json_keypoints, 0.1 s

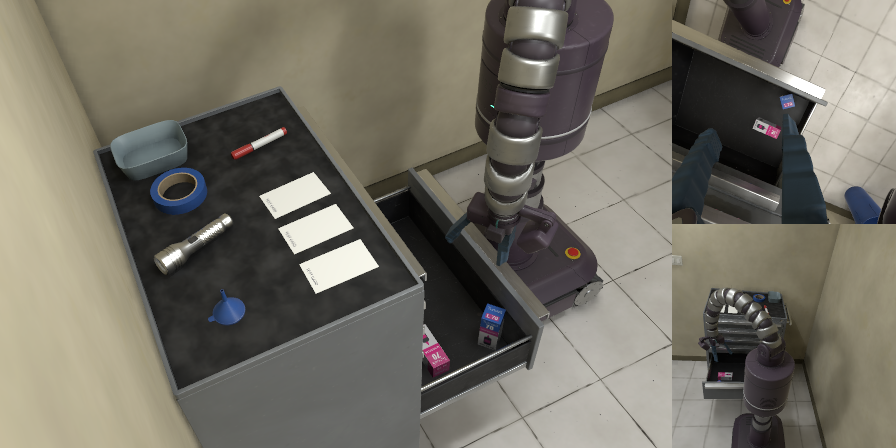R 343 355 741, -13 -11 -99, -55 84 -2, 105. Camera 988 1085 1910, -23 -63 -74, -90 42 -8
{"arm": {"points": [358.8, 368.2, 859.4, 377.1, 302.8, 742.4, 308.9, 407.4, 740.0]}}

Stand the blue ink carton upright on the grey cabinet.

{"arm": {"points": [342.8, 379.7, 809.9, 363.2, 316.2, 692.1, 291.3, 418.5, 691.0]}}
